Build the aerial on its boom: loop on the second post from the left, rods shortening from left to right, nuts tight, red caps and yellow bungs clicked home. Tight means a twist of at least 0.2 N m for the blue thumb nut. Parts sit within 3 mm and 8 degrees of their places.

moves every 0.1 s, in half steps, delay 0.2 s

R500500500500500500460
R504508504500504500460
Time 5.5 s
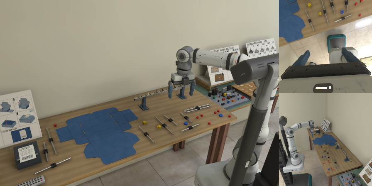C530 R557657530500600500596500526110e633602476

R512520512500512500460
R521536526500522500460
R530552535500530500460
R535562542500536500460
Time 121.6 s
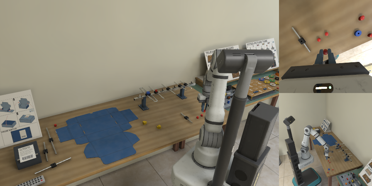C530 R614726601501600500600499509015e603606531

R432458580
R430458582
R430458582500498500500
R430460582
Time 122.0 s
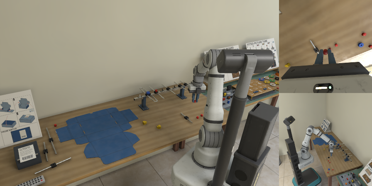C530 R600717617500600500599500510015e599608537

R430466582
R428472582502498502500
R428478584
R426482586
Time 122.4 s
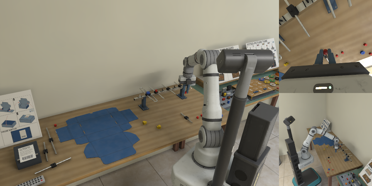C530 R585709634501600499599499511015e594613548

R426488586
R426492586500498500500
R432498580
R448516561
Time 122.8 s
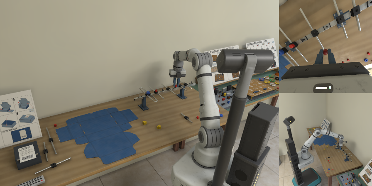C530 R570706651500600500599500512015e587622561

R467532539
R486532518
R496522506
R500512500
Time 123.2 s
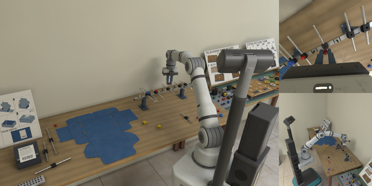C530 R560709663500600500599500513015e581633573

R500506500
R500504500
hold
hold
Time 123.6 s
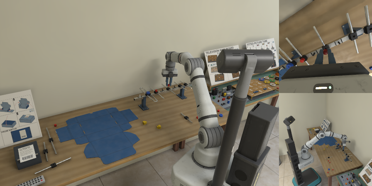C530 R560712663500600500599500512015e581635574

R500500500
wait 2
R502506500
R504510498
R502512498
R500508498
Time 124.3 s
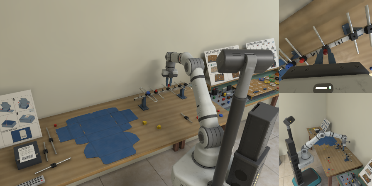C530 R560713663500600500599500512015e581635574

R500510500
R500512500
R502516500
R500518500
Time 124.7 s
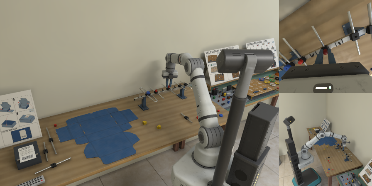C530 R561715663500600500599500513015e581635575

R500516500
R500518500
hold
hold
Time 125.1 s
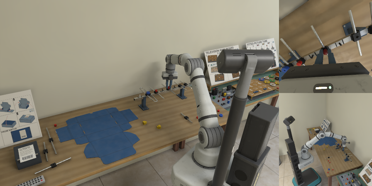C530 R561717663500600500599500513015e581635575

R500512500
R500506500
R500500500
R500496500
R500494500
